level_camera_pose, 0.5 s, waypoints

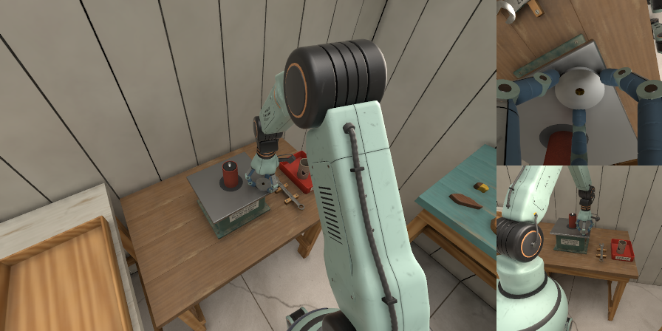R 57 640 518, 0 100 -1, -43 0 -90, 54, tips 0 -33 147, 30 18 147, -31 18 147. Base. Camera 820, 0 73 69, 100 0 0
R514660379500600499457500410054t500500500i500500500m500500500 B500500500

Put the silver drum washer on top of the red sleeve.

R514648380500600500460501408036t500509497i488493495m512493496
